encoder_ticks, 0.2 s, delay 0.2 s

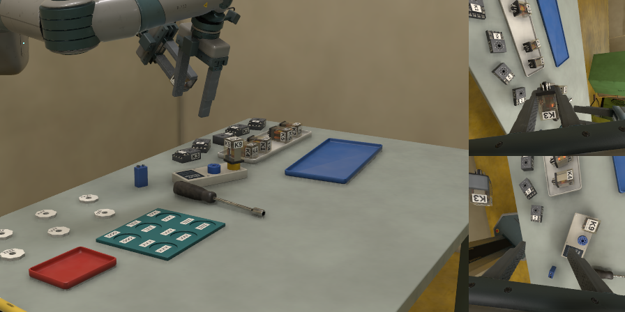R joints 84 66 -77 103 107 -96 6, 524 -381 976, -16 27 -95, 50 -81 -31, 90. L joints 78 11 -85 122 38 -73 153, 536 -191 986, 49 -59 -64, 42 -49 77, 34. Torso joints 679. Camera 344 -2063 1340, 16 95 -28, 99 -16 1
3002,2801,1170,3214,3267,961,2117,90,2932,2171,1085,3433,2476,1217,3790,34,679

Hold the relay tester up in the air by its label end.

2905,2916,1124,3361,2996,1121,2202,90,2932,2178,1087,3438,2479,1216,3789,24,679
